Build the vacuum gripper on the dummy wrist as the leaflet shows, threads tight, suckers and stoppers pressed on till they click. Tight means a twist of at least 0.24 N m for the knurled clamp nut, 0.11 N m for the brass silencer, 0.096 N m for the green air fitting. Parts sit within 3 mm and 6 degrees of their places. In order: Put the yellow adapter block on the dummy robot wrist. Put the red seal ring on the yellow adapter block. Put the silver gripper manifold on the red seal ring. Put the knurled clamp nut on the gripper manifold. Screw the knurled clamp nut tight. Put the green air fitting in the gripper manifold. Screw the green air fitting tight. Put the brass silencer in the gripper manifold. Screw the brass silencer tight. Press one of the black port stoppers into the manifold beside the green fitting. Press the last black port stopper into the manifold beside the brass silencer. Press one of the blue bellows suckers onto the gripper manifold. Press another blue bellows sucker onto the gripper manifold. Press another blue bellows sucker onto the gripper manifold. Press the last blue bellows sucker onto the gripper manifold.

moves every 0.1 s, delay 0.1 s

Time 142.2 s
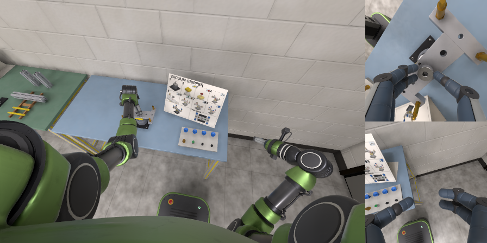C558 R602660315523580556593499462044t500469629i512530631m488530631e551656223 L425709394507599488452514587029t500523644i512476646m488476646e443642301

L499497498500428500500t500502501i500499501
L499497498500424501500t500502500i500499500m500499500
L499498498500423501500
L499498498500423501500
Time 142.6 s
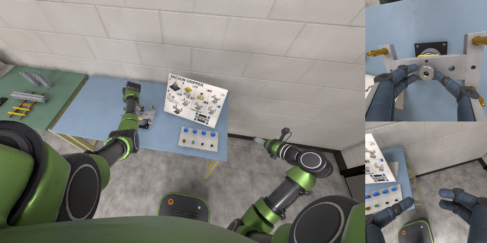C558 R602660315523580556593499462044t500469629i512530631m488530631e551656223 L425709394515599497404515523033t500525645i512475646m488475647e444639305

L500498497500423501500t500501500
L500499497499423501500
L500499497499423501500
L500498497499423500500
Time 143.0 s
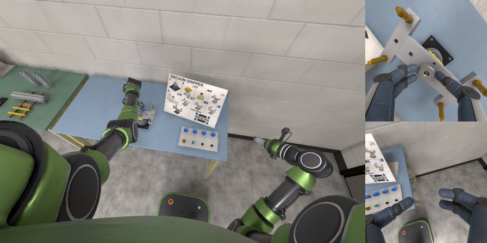C558 R602660315523580556593499462044t500469629i512530631m488530631e551656223 L426709394512599509419515443034t500526645i512475646m488475647e443632314

L501498497499423500500
L501498497499423500500
L502498497499423499500
L502498497499423499500
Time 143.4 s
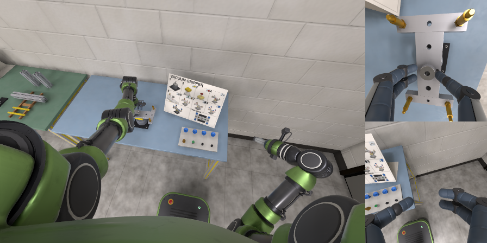C558 R602660314523580556593499462044t500469629i512530631m488530631e551656223 L426709394501599515489515402034t500526645i512475646m488475647e440624321

L501498498500423499500
L501498498500423499500
L502498499500422499500
L502498499500422499500
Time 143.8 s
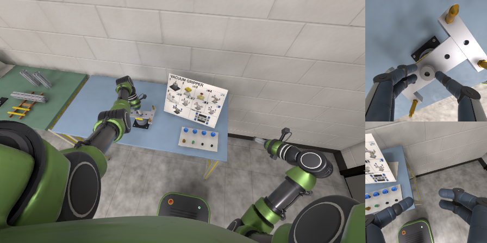C558 R602660314523580556593499462044t500469629i512530631m488530631e551656223 L426708394490599511566515426034t500526645i512475646m488475647e436624320

L502499499500423498500
L501499499500423498500
L500499500500423498500
L501499500501423499500
